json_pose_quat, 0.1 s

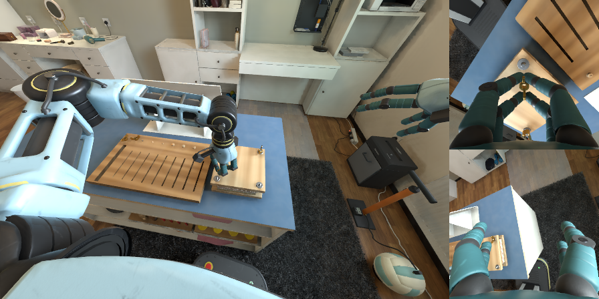R 554 -284 1092, 51 27 -82, -7 -93 -35, 112, tips 19 -66 131, 19 66 131, -19 66 131, -19 -66 131. L 396 109 899, 0 0 -100, 66 75 0, 0, tips 18 6 130, 19 -7 131, -19 -5 130, -19 8 130. Base. Head 17 50. Camera 127 22 1330, 62 19 -76, 29 -96 0
{"right": {"position": [0.554, -0.284, 1.092], "rotation": [0.165, -0.949, 0.079, -0.255], "gripper": 0.112, "thumb": [0.019, -0.066, 0.131], "index": [0.019, 0.066, 0.131], "middle": [-0.019, 0.066, 0.131], "ring": [-0.019, -0.066, 0.131]}, "left": {"position": [0.396, 0.109, 0.899], "rotation": [0.001, -0.350, -0.937, -0.001], "gripper": 0.000, "thumb": [0.018, 0.006, 0.130], "index": [0.019, -0.007, 0.131], "middle": [-0.019, -0.005, 0.130], "ring": [-0.019, 0.008, 0.130]}, "base": [0.000, 0.000, 0.000], "head": [0.295, 0.866]}

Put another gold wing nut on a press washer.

{"right": {"thumb": [0.019, -0.065, 0.131], "middle": [-0.019, 0.065, 0.131], "ring": [-0.019, -0.065, 0.131]}, "left": {"position": [0.394, 0.110, 0.897], "thumb": [0.018, -0.023, 0.111], "index": [0.019, 0.035, 0.095], "middle": [-0.019, 0.035, 0.093], "ring": [-0.019, -0.032, 0.095]}}
